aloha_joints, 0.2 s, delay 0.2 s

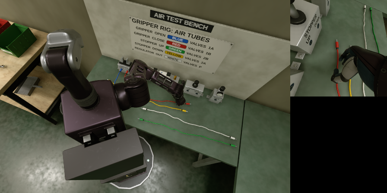R joints 56 11 130 102 -39 -57 20, 184 -488 43, 50 2 -86, -76 -46 -45, 16, tips 14 18 90, 14 58 91, 5 37 62, -9 34 55, -18 33 50. Torso joints 865. Base. Camera -216 -97 1046, 44 -16 -89, -33 -95 1
[0.983, 0.188, 2.266, 1.775, -0.686, -1.000, 0.350, 0.20, 0.014, 0.018, 0.090, 0.014, 0.058, 0.091, 0.005, 0.037, 0.062, -0.009, 0.034, 0.055, -0.018, 0.033, 0.050, 0.865, 0.000, 0.000, 0.000]

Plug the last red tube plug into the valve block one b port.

[1.090, 0.267, 2.301, 1.722, -0.976, -0.862, 0.701, 0.13, 0.015, 0.024, 0.090, 0.014, 0.055, 0.092, 0.005, 0.037, 0.063, -0.009, 0.034, 0.056, -0.018, 0.033, 0.050, 0.865, 0.000, 0.000, 0.000]
